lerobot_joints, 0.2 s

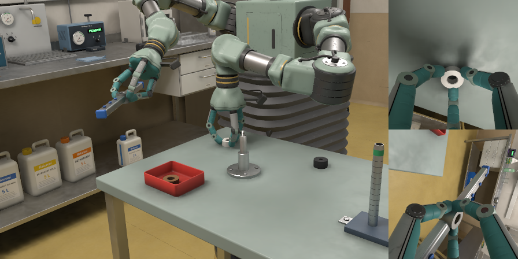R joints 116 11 -123 101 56 -48 140, 636 66 162, 73 38 -57, 67 -22 71, 19, tips 0 -8 144, 5 0 143, -33 18 146. L joints 73 43 -73 124 -143 126 104, 408 184 17, 0 0 -100, 33 94 0, 30, tips 0 21 146, 21 -12 146, -21 -12 146. Torso joints 257. Camera 1117 1063 421, -53 -79 -31, -82 58 -5
{"right_j1.pos": 115.9, "right_j2.pos": 10.7, "right_j3.pos": -122.9, "right_j4.pos": 100.7, "right_j5.pos": 55.8, "right_j6.pos": -47.8, "right_j7.pos": 139.8, "right_grip.pos": 13, "right_thumb_x.pos": 0.0, "right_thumb_y.pos": -8.5, "right_thumb_z.pos": 143.6, "right_index_x.pos": 5.3, "right_index_y.pos": 0.2, "right_index_z.pos": 142.8, "right_middle_x.pos": -33.4, "right_middle_y.pos": 18.5, "right_middle_z.pos": 146.2, "left_j1.pos": 72.6, "left_j2.pos": 43.1, "left_j3.pos": -72.5, "left_j4.pos": 123.7, "left_j5.pos": -142.6, "left_j6.pos": 126.1, "left_j7.pos": 103.7, "left_grip.pos": 21, "left_thumb_x.pos": 0.0, "left_thumb_y.pos": 20.9, "left_thumb_z.pos": 146.1, "left_index_x.pos": 20.6, "left_index_y.pos": -11.6, "left_index_z.pos": 146.0, "left_middle_x.pos": -20.9, "left_middle_y.pos": -11.8, "left_middle_z.pos": 146.3, "t1.pos": 257.1}

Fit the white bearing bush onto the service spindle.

{"right_j1.pos": 116.0, "right_j2.pos": 10.7, "right_j3.pos": -122.9, "right_j4.pos": 100.8, "right_j5.pos": 55.8, "right_j6.pos": -47.9, "right_j7.pos": 139.8, "right_grip.pos": 3, "right_thumb_x.pos": 0.0, "right_thumb_y.pos": 10.9, "right_thumb_z.pos": 130.6, "right_index_x.pos": -19.5, "right_index_y.pos": -11.5, "right_index_z.pos": 121.5, "right_middle_x.pos": 0.9, "right_middle_y.pos": -0.9, "right_middle_z.pos": 129.2, "left_j1.pos": 75.3, "left_j2.pos": 43.3, "left_j3.pos": -71.7, "left_j4.pos": 123.8, "left_j5.pos": -140.7, "left_j6.pos": 128.1, "left_j7.pos": 103.0, "left_grip.pos": 11, "left_thumb_x.pos": 0.0, "left_thumb_y.pos": 8.5, "left_thumb_z.pos": 140.6, "left_index_x.pos": 3.0, "left_index_y.pos": -2.1, "left_index_z.pos": 137.3, "left_middle_x.pos": -2.9, "left_middle_y.pos": -1.3, "left_middle_z.pos": 137.3, "t1.pos": 257.1}
